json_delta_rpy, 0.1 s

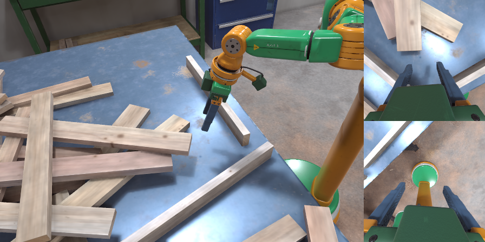R 277 33 306, 0 0 -100, 0 -100 0, 80. L 335 429 141, 26 8 -96, 32 -95 1, 51. Camera 140 910 631, 35 -63 -69, -90 -43 -6

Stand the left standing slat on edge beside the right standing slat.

{"left": {"position": {"x": -6.5, "y": 19.7, "z": -0.3}, "rotation": {"roll": 0.0, "pitch": -0.1, "yaw": 5.4}}}
